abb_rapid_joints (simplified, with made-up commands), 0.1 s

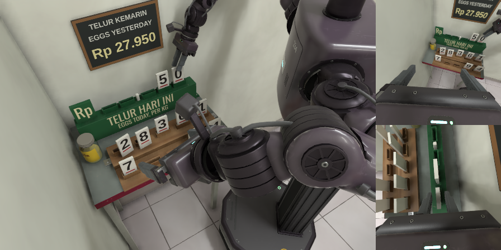R joints 115 69 -119 116 -54 2 98, 509 -238 198, 36 29 -89, 62 -78 0, 30. L joints 75 125 -49 132 -47 39 -90, 389 347 421, 63 -46 -63, -62 -78 -4, 110. Torso joints 814. Base. Camera 294 621 809, 14 -65 -74, -99 -17 -4
T_ROB_R: MoveAbsJ [114.7,69.0,-119.2,115.5,-53.8,1.8,97.9], v10, fine, tool0;
T_ROB_R: g_MoveTo 29.8;
T_ROB_L: MoveAbsJ [74.6,125.2,-48.6,131.7,-46.7,38.6,-89.5], v10, fine, tool0;
T_ROB_L: g_MoveTo 110.0;
Set_torso [813.6];
Set_base [0.0,0.0,0.0];

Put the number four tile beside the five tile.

T_ROB_R: MoveAbsJ [117.1,69.2,-116.7,116.8,-57.7,3.7,100.0], v200, fine, tool0;
Set_base [0.1,0.0,0.0];
